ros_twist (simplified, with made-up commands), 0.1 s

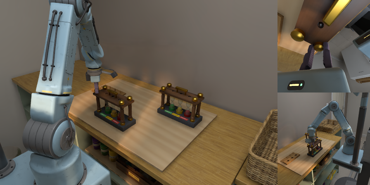R 414 238 167, 0 0 -100, -64 -76 0, 25. Base. Camera -135 -514 614, 67 59 -45, 65 -76 -1

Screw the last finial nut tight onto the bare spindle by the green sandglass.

twist: {linear: {x: -0.008, y: 0.018, z: 0.000}, angular: {x: -0.07, y: 0.05, z: -2.07}}
gripper: {position: 0.000}
cmd_vel: {linear: {x: 0.000, y: 0.000}, angular: {z: 0.00}}
